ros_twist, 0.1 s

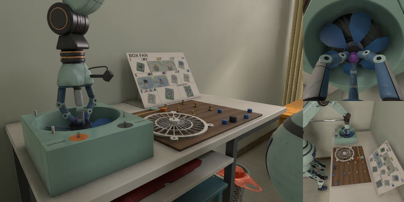R 480 288 88, -1 -1 -100, -25 97 -1, 22, tips 0 -19 146, 17 9 146, -16 9 146. Base. Camera -65 481 255, 75 -62 -22, -64 -77 -2

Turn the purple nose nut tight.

twist: {linear: {x: -0.007, y: 0.003, z: -0.001}, angular: {x: -0.04, y: -0.05, z: -2.05}}
gripper: {position: 0.007}
thumb: {thumb_x: 0.000, thumb_y: 0.000, thumb_z: 0.000}
index: {index_x: 0.000, index_y: 0.000, index_z: 0.000}
middle: {middle_x: 0.000, middle_y: 0.000, middle_z: 0.000}
cmd_vel: {linear: {x: 0.000, y: 0.000}, angular: {z: 0.00}}
